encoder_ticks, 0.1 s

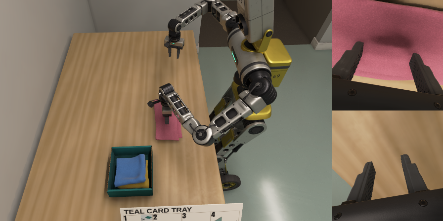R joints 69 79 -77 120 83 -86 -28, 351 -337 131, -1 0 -100, 93 -35 -1, 40. L joints 53 21 -69 93 57 -97 60, 423 62 41, -1 -1 -100, -6 -100 1, 70. Torso joints 435. Base. Camera 484 865 1128, -4 -61 -79, -100 7 0
2834,2946,1172,3416,2992,1074,1728,40,2656,2289,1267,3111,2697,943,2736,70,435,0,0,2048

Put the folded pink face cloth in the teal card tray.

2830,2969,1174,3421,2997,1080,1717,40,2648,2284,1266,3114,2683,943,2770,70,435,0,0,2048
